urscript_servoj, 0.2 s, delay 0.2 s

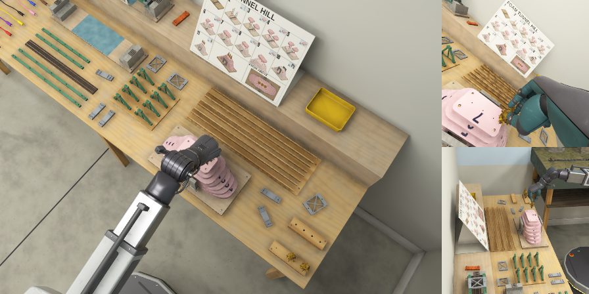R joints -8 100 103 -3 -60 5, 738 106 241, 5 0 -100, 100 7 5, 3, tips 14 35 121, 24 55 121, 6 52 122, -7 29 64, -18 30 62. Torso joints 693. Base. Camera 459 -207 1386, 27 23 -93, 66 -75 0
servoj([-0.1418, 1.7424, 0.103, -0.0500, -1.0457, 0.0791])
rq_move(246)
set_thumb([0.014, 0.035, 0.121])
set_index([0.024, 0.055, 0.121])
set_middle([0.006, 0.052, 0.122])
set_ring([-0.007, 0.029, 0.064])
set_little([-0.018, 0.030, 0.062])
set_torso([0.693])
set_base([0.000, 0.000, 0.0000])

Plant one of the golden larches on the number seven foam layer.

servoj([-0.0809, 1.7283, 0.098, 0.1566, -0.9897, 0.0383])
rq_move(255)
set_thumb([0.015, 0.041, 0.119])
set_index([0.023, 0.051, 0.119])
set_middle([0.006, 0.050, 0.121])
set_ring([-0.008, 0.030, 0.063])
set_little([-0.017, 0.030, 0.062])
